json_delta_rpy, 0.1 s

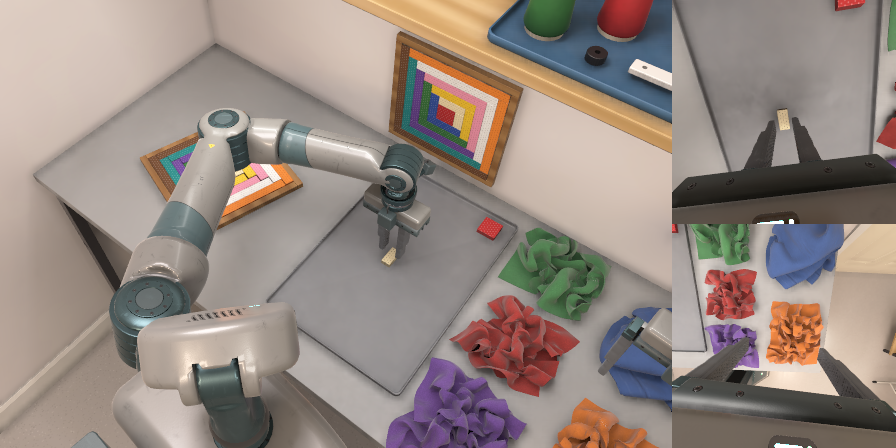R 520 -334 281, 0 0 -100, 0 -100 0, 128. L 583 200 52, 0 0 -100, 12 -99 0, 31. Camera -31 -240 1172, 42 41 -81, 70 -72 -1

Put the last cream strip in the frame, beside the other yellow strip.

{"left": {"position": {"x": 0.2, "y": 0.4, "z": -4.9}}}
